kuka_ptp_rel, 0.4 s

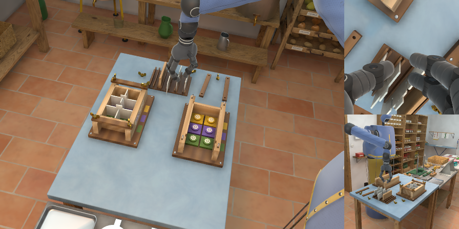R joints 108 50 -122 93 -71 10 84, 798 -439 125, -1 1 -100, 68 74 0, 20, tips 0 -22 176, 15 20 178, -15 20 178. Torso joints 775. Base. Camera 413 602 1108, 24 -62 -75, -89 -45 9

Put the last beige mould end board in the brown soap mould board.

PTP_REL {A1 -5.48, A2 -5.90, A3 2.22, A4 -16.62, A5 0.63, A6 3.21, A7 16.93}
GRIP(20.0)
